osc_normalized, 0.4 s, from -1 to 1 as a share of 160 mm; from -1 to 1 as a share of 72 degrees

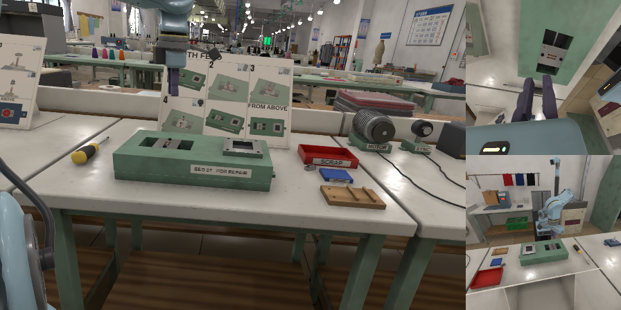R 615 -28 185, 2 -1 -100, -89 -46 -1, 15. Base. Camera -56 -173 298, 93 -1 -36, 3 -100 8

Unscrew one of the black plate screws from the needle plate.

[0.069, 0.074, -0.303, 0.009, 0.014, -0.023, 0.58, 0.000, 0.000, 0.000]
